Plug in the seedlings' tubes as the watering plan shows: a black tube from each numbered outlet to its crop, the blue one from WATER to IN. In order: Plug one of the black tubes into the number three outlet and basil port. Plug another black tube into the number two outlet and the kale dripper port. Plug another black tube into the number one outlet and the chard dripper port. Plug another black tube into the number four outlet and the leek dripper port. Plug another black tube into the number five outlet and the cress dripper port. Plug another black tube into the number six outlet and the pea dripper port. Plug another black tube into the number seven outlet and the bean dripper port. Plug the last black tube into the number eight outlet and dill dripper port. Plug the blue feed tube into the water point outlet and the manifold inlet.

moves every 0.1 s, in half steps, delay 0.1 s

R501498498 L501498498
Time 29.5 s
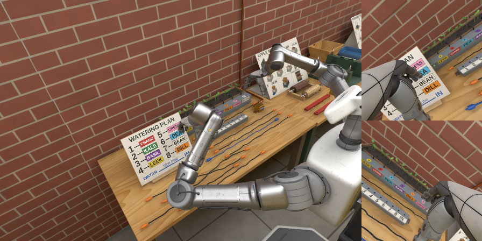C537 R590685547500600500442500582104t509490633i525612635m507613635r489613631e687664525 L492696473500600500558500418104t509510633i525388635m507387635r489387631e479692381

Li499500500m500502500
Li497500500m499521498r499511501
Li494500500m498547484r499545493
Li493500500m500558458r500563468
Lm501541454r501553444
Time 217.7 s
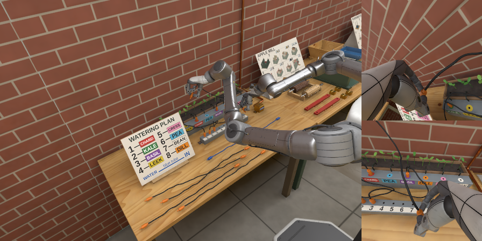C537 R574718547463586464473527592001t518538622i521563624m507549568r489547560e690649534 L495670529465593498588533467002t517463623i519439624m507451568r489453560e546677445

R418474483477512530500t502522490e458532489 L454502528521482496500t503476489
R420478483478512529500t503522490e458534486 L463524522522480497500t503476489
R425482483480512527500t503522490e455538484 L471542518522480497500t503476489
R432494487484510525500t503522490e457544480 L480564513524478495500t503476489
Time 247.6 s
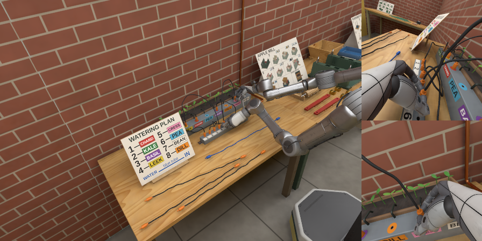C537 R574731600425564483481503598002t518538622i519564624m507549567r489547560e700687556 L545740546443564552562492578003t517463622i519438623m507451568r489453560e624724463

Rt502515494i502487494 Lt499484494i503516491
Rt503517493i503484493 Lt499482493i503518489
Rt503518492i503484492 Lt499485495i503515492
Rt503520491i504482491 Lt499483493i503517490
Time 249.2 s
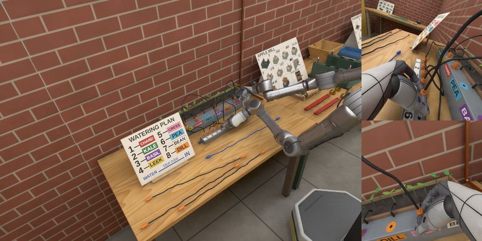C537 R574732600425564483481503598001t518538622i519563624m507549568r489546560e700688555 L545742546443564552562492578003t518463622i520438623m507451568r489453560e624724463

R500522500 L502520501t500480492i504519489
R500526500 L500524503t500478491i504521487
R500522500 L499522502t500478492i504521488e493498500
R500520500t502521491i503479487 L500518503t500479491
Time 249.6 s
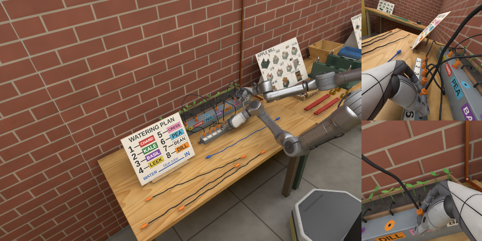C537 R574733600425564484480502598001t518538621i520563624m507549568r489546559e698688553 L545744546443563552562492578002t518462622i520438622m507451568r489453560e624724462

Rt502521491 Lt500479491
Rt502521491 Lt501478491i503519489
Rt502521491 Lt501478491
Rt502521491 Lt500478491
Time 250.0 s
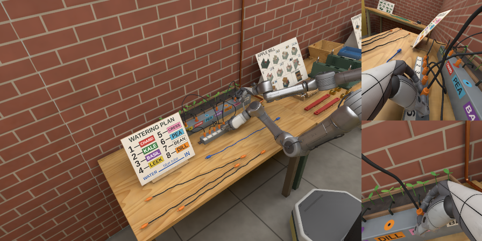C537 R574733600426565484480502598001t518538621i521563623m507549568r489546559e698688553 L545744546443564552562492578002t518462622i519439622m507451568r489453560e623724462

Rt502521491 Lt501478491
R503514500t502521491 L499504504t500478491
R503504500t502521491e504498508 L499498504t500478490
R503498500t501512496i501488494e504496508 L499496504t500488495i502511494
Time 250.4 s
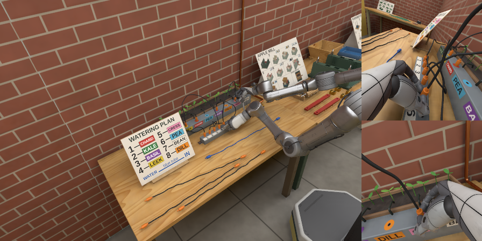C537 R574733600426565484481502598001t518538621i521563623m507549568r489546559e699687554 L545744546443564552562492578002t518462622i519438622m507451568r489453560e624724462

Rt500501500i500499500 Lt500499500i500501500
R501498498t500499500i500501500 Lt500501500i500499500
hold
Ri500501500 L499496502t500502500i500499500
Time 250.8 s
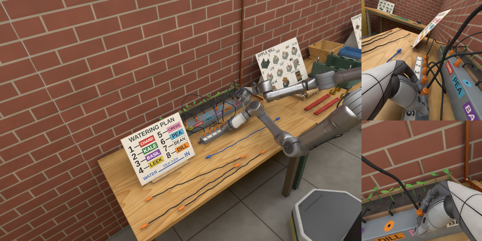C537 R574733601425564484481503598004t517536622i521564623m507549568r489546560e700687555 L545744546443564552562492578003t517463622i519437622m507451568r489453560e624724462

Rt500499500i500501500 Li500499500
Rt500496500i500505500 Lt499505500i499496500
Rt499494500i498506500m500499505r500498505 Lt499506500i499493501m500501505r500502505
Rm500499506 Lt499504500i499493501m500501506r500503507
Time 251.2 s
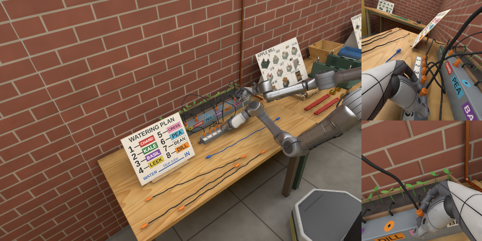C537 R574733601425564484481503598010t517533622i520569624m507548569r489546560e700687555 L545744546443564552562492578010t517468622i518433623m507451569r489454561e623724462

Rt500498500i498502500m500500506r500498510 Li500497501m499500506r500503507
Rm500500506r500499508 L504498498m499500506r500501505
R506498499i499500500m500499506r500499508 L508496496m500501505r500500504
R509498502r500500508 L512490491m500500502
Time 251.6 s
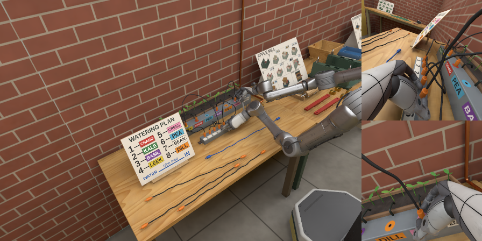C537 R574733600425564484481503598012t516530622i518570624m507547578r489543570e700687555 L545744546443564552562492578012t516469622i518429624m507452577r489456570e624724461

R510496503r500501507 L518484486m500500502
R513494502r500502505 L523478480m500501502
R516492502m500500501 L529470472m500500502
R519488502r500501500 L528462469497502500500m500500501
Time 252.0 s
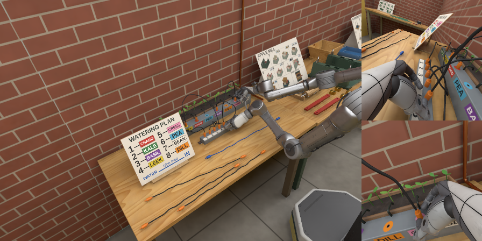C537 R576732601425564484481503598012t516531622i518571624m507547579r489544577e702687556 L549741542443564552562492578012t516469622i518429624m507453579r489456571e625726459

R522484501r500500497 L520450467492506501500m500500501
R523484502r500499495 L507438468486512502500e479500482
R526484502r500499495 L491428468480516503500e462492484
R529482502501498498500 L479422472476518505500e450484490
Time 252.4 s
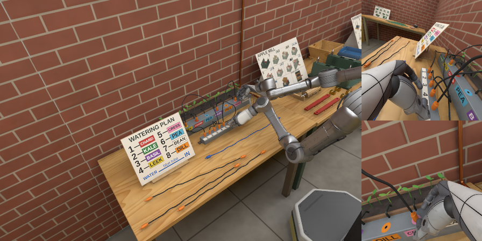C537 R581729602425564484481503598012t516531622i518571624m507547580r489543573e709688561 L551727535447568550569500573012t516469622i518429624m507453580r489456571e623728453

R531480498 L469414472474520505500e440476493
R533480492501500496500 L465410474472524504500e432470494
R534480488500500493500 L463408472472524504500e429466494
R535478484502498491500 L463410470472524504500e430462493
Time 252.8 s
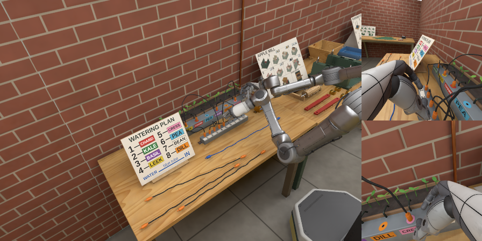C537 R587725601427567484481502598012t516531622i518571624m507547580r489543571e716687567 L544709528453576544579516559012t516469622i518429624m507453580r489456571e610722450

R537478478503498490500 L461414465472524504500e431458485
R538478473504498488500 L456420459472524504500e430456477
R538480469504496485500 L453426449471524506500e432456467
R538478466505496484500 L449432441471524506500e437454455
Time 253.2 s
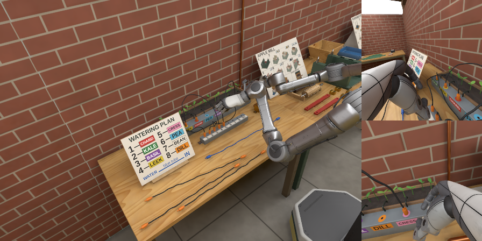C537 R594722596432572485480501598012t516531622i518571624m507547580r489543571e722684571 L535695521457583536587527541012t516469622i518430624m507453580r489456571e599715447

R538476463506496482500 L445438433472524504500e439454444
R539476465506498479500 L444442428472524504500e443452437
R538474469506498479500 L444444425472524504500e446450432
R537468478506496479500 L443444427472524504500e452446431
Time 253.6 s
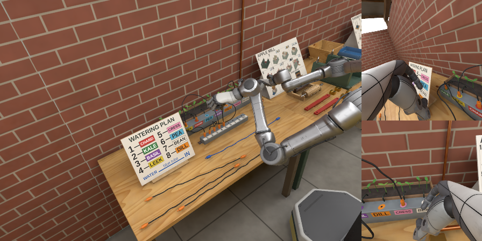C537 R604717589444582488479499598012t516531622i518571624m507547580r489543571e727677576 L521681504460589523592537515012t516469622i518430624m507453580r489456571e582703431

R536466485506496479500 L444442428474524505500e457444430
R534462491506496479500 L444446428474524505500e465442431
R534458495506498479500 L447452430472522504500e471444433
R532454501506498479500 L451466438471522506500
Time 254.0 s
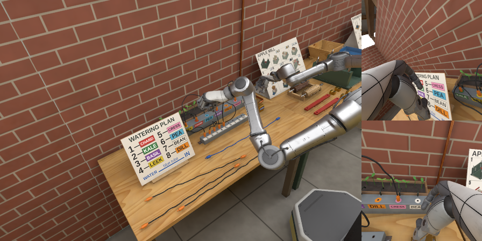C537 R612710587456589491477498597012t516531622i518571624m507547580r489543571e729668580 L509670488461591511591540490012t516469622i518430624m507453580r489456571e574690416

R531450506504496481500 L461488453472524507500
R532448511506498479500e496442515 L470514467474524505500
R532448514506498479500e493440512 L483542482474524505500
R531446516506498479500e497442510 L490564493472524504500
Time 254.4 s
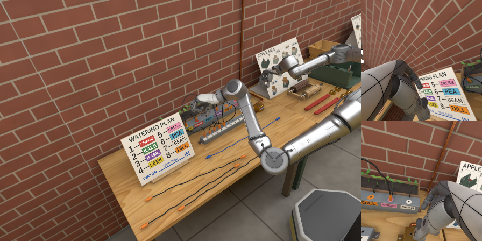C537 R618701588468594494475497597012t516531622i518571624m507547580r489543571e729660583 L502671481459591500587539468012t516469622i518429624m507453580r489456571e573685406

R529446514506498479500e492448507 L494578501472524504500
R529448514506498479500e494450505 L496582505474524505500
R530448513504498481500e496450505 L498584506474524505500
R530446513506498482500e495448504 L500586507472524504500
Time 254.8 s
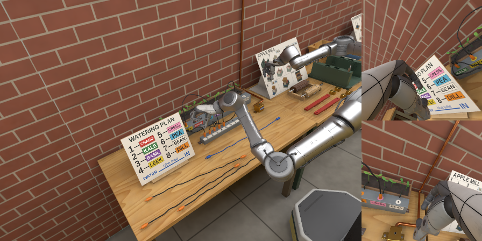C537 R625689592483599498473497596012t516531622i518571624m507547580r489543571e729646585 L499691481455588487576531443012t516469622i518430624m507453580r489456571e576686398

R530448513506498482500e493450502 L500586507472524504500
R530450513506498482500 L498584506474524505500
R528454513506498482500 L498586506474524505500
R524458511505498484500 L498584506472524504500
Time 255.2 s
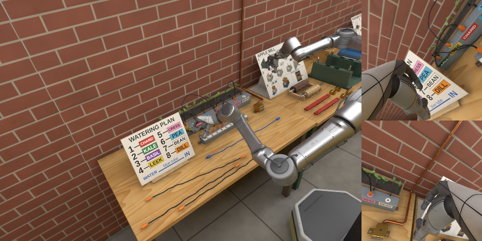C537 R631679595496600503471496596012t516531622i518571624m507547580r489543571e730636586 L498710482449583477564519425012t516469622i518430624m507453580r489456571e578688396

R521464508502498487500 L498584506472524504500
R518470506503498490500 L501576506475522504500
R515476506503500490500 L501564506480520503500
R514480505503500492500 L500548503486516502500
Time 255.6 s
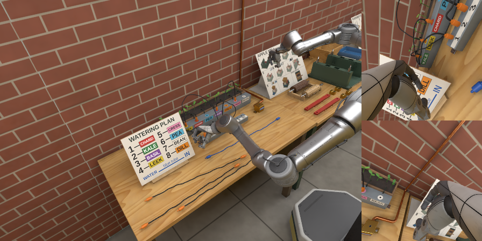C537 R635673597505600505470497595012t516531622i518571624m507547580r489543571e729631586 L497726483443576471550505414012t516469622i518430624m507453580r489456571e578689398

R510486503501500496500 L502534501489510502500
R507490500500498497500 L502518501494506501500
R506494499 L502504501
L503498500500500500500
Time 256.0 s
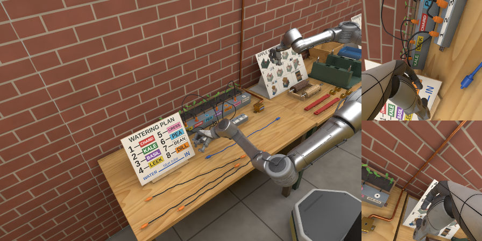C537 R636671598508600505469497595012t516531622i518571624m507547580r489543571e730629585 L497732483441574470546500411012t516469622i518430624m507453580r489456571e578690399

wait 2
L503498500
hold
R504498501
L503498500
hold
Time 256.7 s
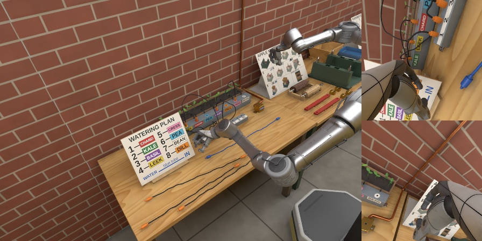C537 R636671598508600505469497595012t516531622i518571624m507547580r489543571e730629585 L497732484441574469546500411012t516469622i518430624m507453580r489456571e578690399

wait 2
B500502500
B499507500
B497516500
B496526500
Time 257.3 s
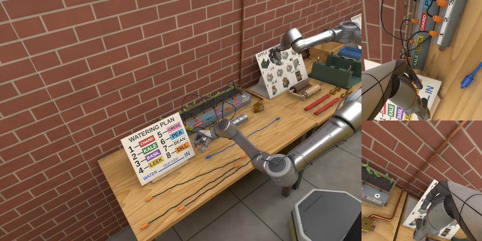C537 R635671597507600505469497595012t516531622i518571624m507547580r489543571e727629583 L496731483441574469546500411012t516469622i518430624m507453580r489456571e576690397

B495535500
B493543501
R498500496 B492550501
B491555501
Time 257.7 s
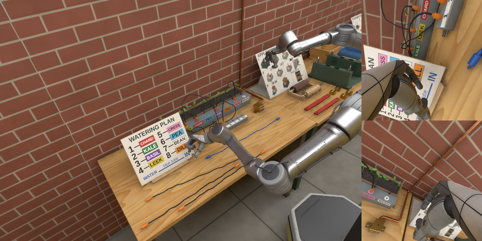C537 R625671588507600505469497595012t516531622i518571624m507547580r489543571e718629575 L485732473441574469546500411012t516469622i518430624m507453580r489456571e567690388

B490559501
B490562501
B490564501
B490563501
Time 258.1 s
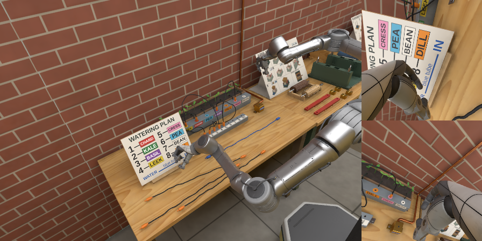C537 R605671570507600505469497595012t516531622i518571624m507547580r489543571e699629558 L466732455441574469546500411012t516469622i518430624m507453580r489456571e548690371

B490562501
B491559501
B492555501
B492549501
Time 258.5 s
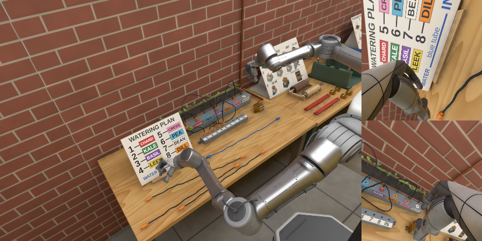C537 R585671552508600505468497595012t516531622i518571624m507547580r489543571e678629540 L446732437441575469546500411012t516469622i518430624m507453580r489456571e528690353

B493542500
B495534500
B496526501
B497517501
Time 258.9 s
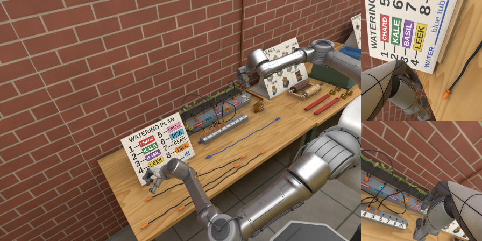C537 R569671538508600506468497595012t516531622i518571624m507547580r489543571e662629526 L431732423441575469547500412012t516469622i518430624m507453580r489456571e512690338

hold
hold
hold
hold
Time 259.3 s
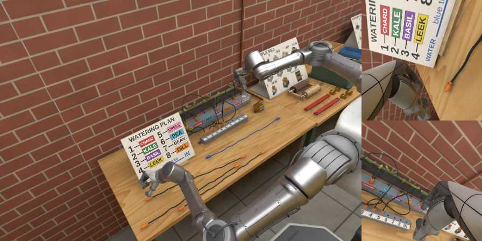C537 R567671536507600505468497595012t516531622i518571624m507547580r489543571e661629525 L429732421441574469547500412012t516469622i518430624m507453580r489456571e511690337

hold
hold
hold
hold
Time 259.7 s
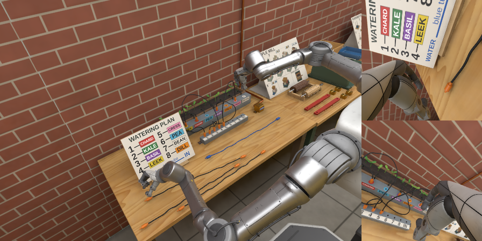C537 R567671536508600505468497595012t516531622i518571624m507547580r489543571e661629525 L428732420441575469547500412012t516469622i518430624m507453580r489456571e511690337

hold
hold
R497496488 L503498500
R488492476501500498500
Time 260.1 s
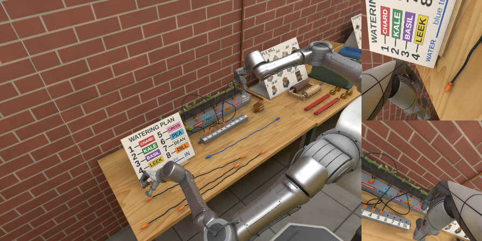C537 R567671536507600505468497595012t516531622i518571624m507547580r489543571e661629525 L429732421441574469547500412012t516469622i518430624m507453580r489456571e511690337

R478486460502500497500 L502500501
R470482444501500496500
R459476426502498494500e432464470 L503500502
R452472415502498494500e426428458 L504500501
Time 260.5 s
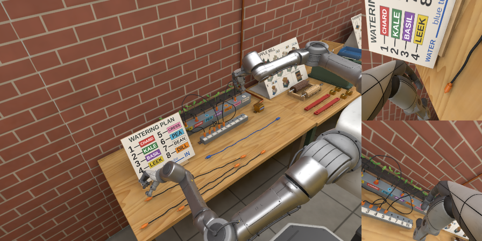C537 R562669528509599506468497595012t516531622i518571624m507547580r489543571e653628522 L429732421441574469547500412012t516469622i518430624m507453580r489456571e511691337

R450470408502500494500e422418447 L503500500
R448470407502500494500e419422438 L503500500
R448474407502500491500e419428428 L503502502
R451480412500500493500e423442426 L503502502
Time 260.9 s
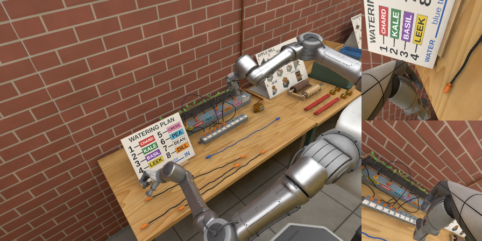C537 R550662507515598508467497594012t516531622i518571624m507547580r489543571e633608508 L429733421441574469547500412012t516469622i518430624m507453580r489456571e511691338

R458498420502498494500e430476436 L503502502
R466520429502498494500e439486441
R477548442502500494500e445500447 L505500504
R484570452502500494500e452524461 L503500502
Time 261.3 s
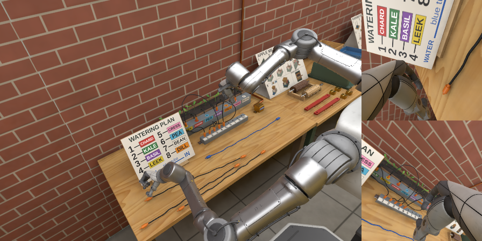C537 R541665490521597510467497594012t516531622i518571624m507547580r489543571e620603495 L429734422441574469547500412012t516469622i518430624m507453580r489456571e512692338

R490590460501498496500e455546473 L503502500500502500500
R495600464502498494500 L504502501
R497602465502498494500 L503502502
R495604464501500496500 L502502501
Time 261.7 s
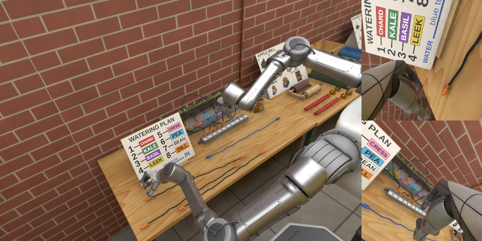C537 R538685482526596512466498594012t516531622i518571624m507547580r489543571e612614490 L429735423441575469546500411012t516469622i518430624m507453580r489456571e512692339

R498602466502500494500 L503502500
R503600470503498492500e464564465 L504502501
R515594477506498489500
R530590488507498485500e482572481 L503500502
